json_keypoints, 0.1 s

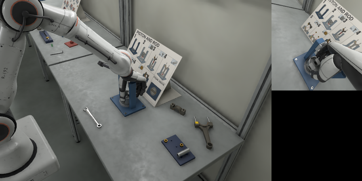R 634 74 63, -12 2 -99, 93 36 -11, 55, tips 22 30 177, 30 110 178, 6 101 176, -18 101 173, -39 105 155. Base. Camera 127 -633 778, 49 62 -62, 78 -62 0
{"arm": {"points": [648.6, 70.7, 181.9, 599.3, 60.1, 66.8, 668.3, 87.1, 58.9], "thumb": [22.2, 29.8, 176.5], "index": [29.9, 110.2, 178.2], "middle": [6.2, 101.1, 176.4], "ring": [-17.6, 101.1, 172.7], "little": [-39.3, 104.8, 155.4]}, "base": [0.0, 0.0, 0.000]}

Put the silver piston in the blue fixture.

{"arm": {"points": [647.8, 70.7, 182.2, 605.8, 63.1, 66.2, 660.8, 84.6, 60.0], "thumb": [23.7, 47.8, 172.5], "index": [29.0, 94.2, 175.7], "middle": [6.2, 99.1, 175.9], "ring": [-17.6, 101.9, 172.8], "little": [-39.2, 104.6, 155.4]}}
